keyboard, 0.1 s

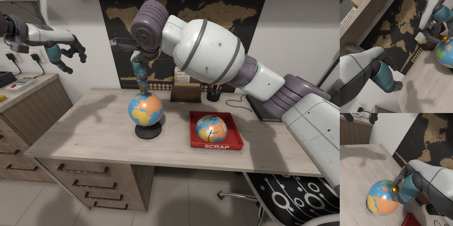R -111 274 516, 1 100 -1, -37 1 93, 17, tips 20 31 153, 26 83 155, 9 55 88. L -360 187 530, -9 90 42, -48 33 -81, 27, tips 21 -25 153, 22 -91 155, 8 -54 93. Base. Camera 528, 0 63 78, 100 0 0

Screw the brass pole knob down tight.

R> x9 thumb -5 4 0 index 5 -4 0 L> x1
